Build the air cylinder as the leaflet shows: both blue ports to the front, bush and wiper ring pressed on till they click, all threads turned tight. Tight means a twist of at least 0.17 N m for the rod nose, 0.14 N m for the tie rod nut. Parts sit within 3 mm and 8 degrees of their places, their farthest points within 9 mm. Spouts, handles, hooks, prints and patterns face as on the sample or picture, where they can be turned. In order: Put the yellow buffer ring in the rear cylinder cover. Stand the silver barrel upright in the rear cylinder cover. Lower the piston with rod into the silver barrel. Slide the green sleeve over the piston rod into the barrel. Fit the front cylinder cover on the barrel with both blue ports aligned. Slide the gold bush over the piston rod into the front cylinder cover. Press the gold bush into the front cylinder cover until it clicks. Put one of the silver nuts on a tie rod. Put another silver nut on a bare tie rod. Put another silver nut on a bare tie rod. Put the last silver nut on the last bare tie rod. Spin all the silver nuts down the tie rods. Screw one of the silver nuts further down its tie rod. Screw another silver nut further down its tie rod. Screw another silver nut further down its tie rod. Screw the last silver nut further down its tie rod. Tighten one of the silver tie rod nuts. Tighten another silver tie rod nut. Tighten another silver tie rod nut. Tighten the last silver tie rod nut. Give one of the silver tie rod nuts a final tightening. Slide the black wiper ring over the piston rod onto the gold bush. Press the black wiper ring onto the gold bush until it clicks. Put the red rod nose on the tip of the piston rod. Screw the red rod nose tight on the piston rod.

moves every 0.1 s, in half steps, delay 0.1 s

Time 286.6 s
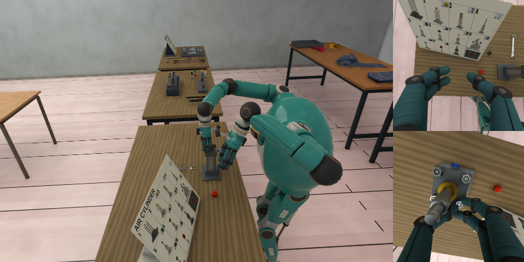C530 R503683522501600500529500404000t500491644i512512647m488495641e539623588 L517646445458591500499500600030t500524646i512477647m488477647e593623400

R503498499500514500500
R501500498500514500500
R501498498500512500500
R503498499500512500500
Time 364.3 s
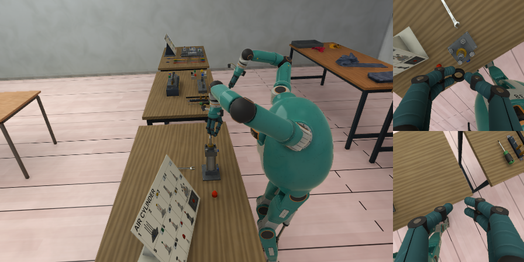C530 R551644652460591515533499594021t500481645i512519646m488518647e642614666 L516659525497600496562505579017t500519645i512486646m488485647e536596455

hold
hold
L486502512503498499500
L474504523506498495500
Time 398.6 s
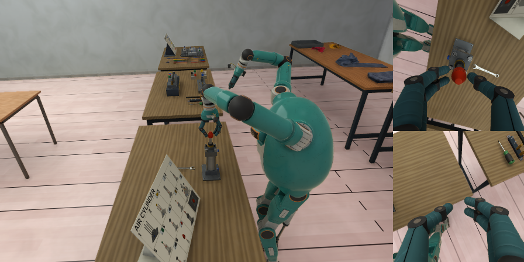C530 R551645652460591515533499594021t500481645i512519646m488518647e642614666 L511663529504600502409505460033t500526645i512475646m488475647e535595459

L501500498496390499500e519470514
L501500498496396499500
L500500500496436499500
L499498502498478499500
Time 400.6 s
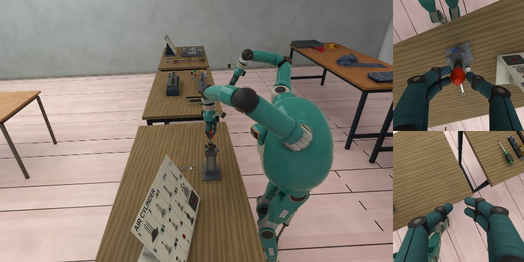C530 R551645652460591515533499594021t500481645i512519646m488518647e642614666 L511664529504600502466503406025t500522646i512480646m488480647e539589463

L500500500500508500500t500498500i500505500m500505500
L500500500502546501500i500501500m500501500
L500502500504588501500t500491497i500506498m500507498
L500502500504608501500t500482492i500511495m500512495
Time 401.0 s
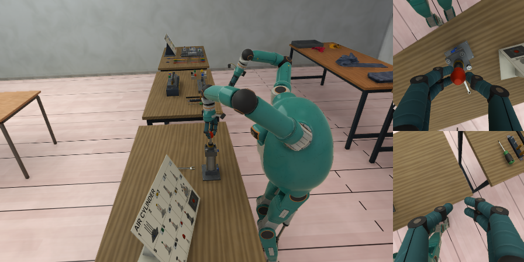C530 R551645652460591515533499594021t500481645i512519646m488518647e642614666 L511664529504600502437504422020t500520646i512483647m488483647e538592461

L500500500504612501500t500477490i500515494m500516493
L500500500504610499500t500479490
L502498501504610499500t500479491i500514495m500516494e488522492
L502498501504610501500
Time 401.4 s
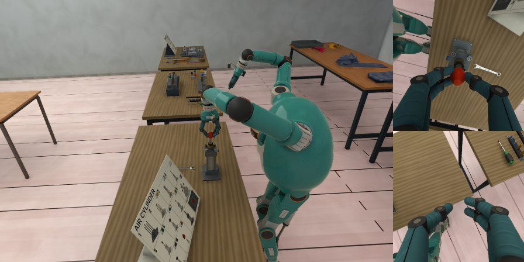C530 R551645652460591515533499594021t500481645i512519646m488518647e642614666 L510664529504600502400505495016t500518645i512485646m488484646e534598459

L502498501504612501500
L503498499504612501500
L503498499504612499500e491518495
L503498499504610499500
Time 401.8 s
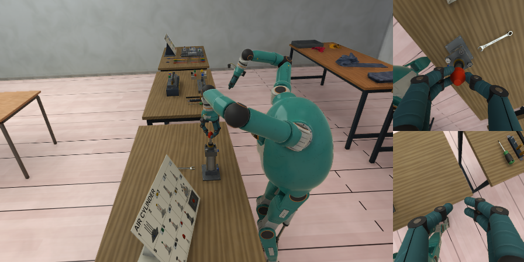C530 R551645652460591515533499594021t500481645i512519646m488518647e642614666 L510664529504600502430502571016t500518645i512485646m488484646e531603458

L501498498504612501500
L501498498504612501500
L501498498504610501500
L501498498504610501500e492518498
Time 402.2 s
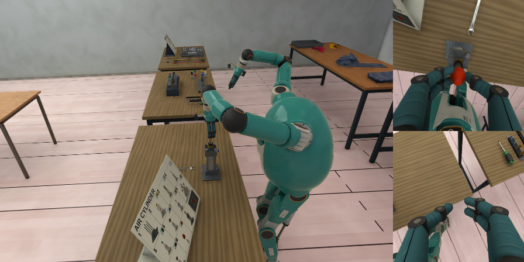C530 R551645652460591515533499594021t500481645i512519646m488518647e642614666 L510664529504600502495498600016t500518645i512485646m488484646e529607457

L501498498504612501500
L501498498504612499500
L500498500504612499500
L500498500504612501500e494516500
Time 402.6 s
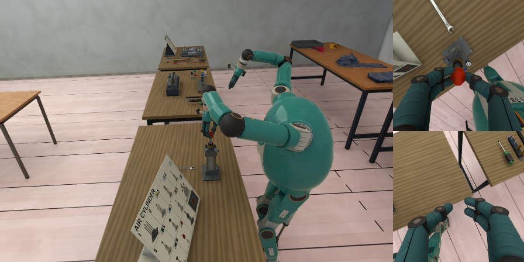C530 R551645652460591515533499594021t500481645i512519646m488518647e642614666 L511664529504600502571496570016t500518645i512485646m488485646e527612456

L500496500504610501500t500481491i500511496m500513494
L500496500504610499500t500481492m500513495
L498498499504610499500t500484493i500508497m500511496
L500498500504612501500e494516500
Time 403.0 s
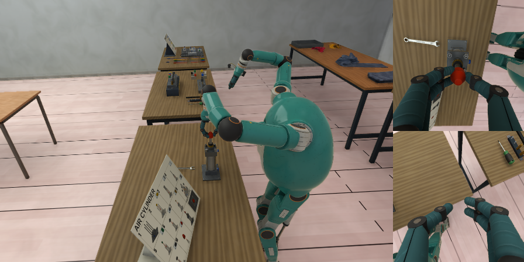C530 R551645652460591515533499594021t500481645i512519646m488518647e642614666 L511664529504600502600496494017t500518646i512485646m488484646e526616456

L500496500504604501500t500483493i500509497
L500496500503564499500t500482492i500510496m500512495
hold
L500496500500504500500t500481492i500511496m500513495
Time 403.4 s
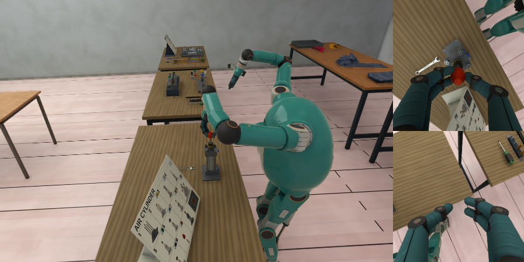C530 R551645652460591515533499594021t500481645i512519646m488518647e642614666 L511664529504600502579498439017t500518645i512485646m488484646e524620456

Lt500479490i500513495m500515494
Lt500478490m500516494
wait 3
L499494502
hold
L500494500
hold
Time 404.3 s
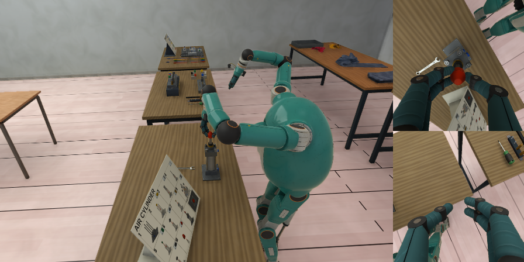C530 R551645652460591515533499594021t500481645i512519646m488518647e642614666 L511664529504600502579498439016t500518645i512485646m488484646e524620457

hold
L500492500t500489496i500507498m500508497
Lt500499500i500501500m500501500
Lt500501500i500499500m500499500
